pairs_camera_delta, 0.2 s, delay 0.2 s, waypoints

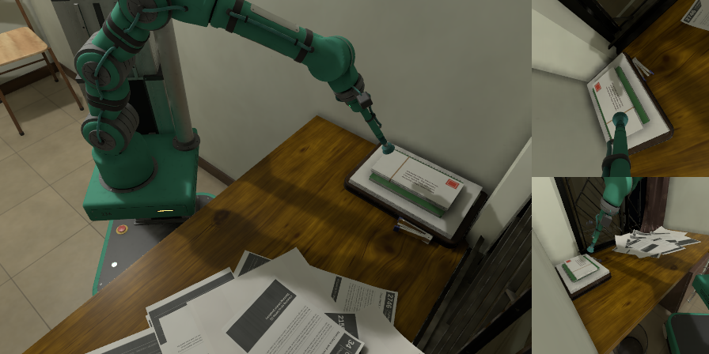R 316 -71 977, 58 59 56, -74 67 6, 40. Camera 833, 0 -68 -74

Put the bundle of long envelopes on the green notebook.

position x=-61 y=-22 z=-15 rotation rx=-0.8 ry=+5.9 rz=-5.5
